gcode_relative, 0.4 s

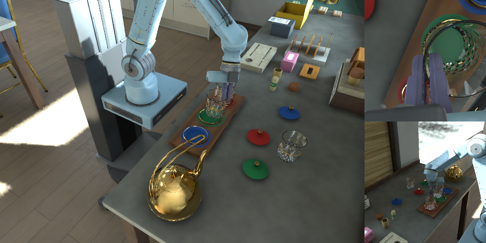R 482 -29 114, 16 -38 -91, -78 -61 12, 5. Camera 721 -728 660, -38 63 -68, 85 52 1

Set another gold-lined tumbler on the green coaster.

G91 G1 X-11.8 Y-5.5 Z-3.0 A-0.1 B0.1 C-2.1 S0.3
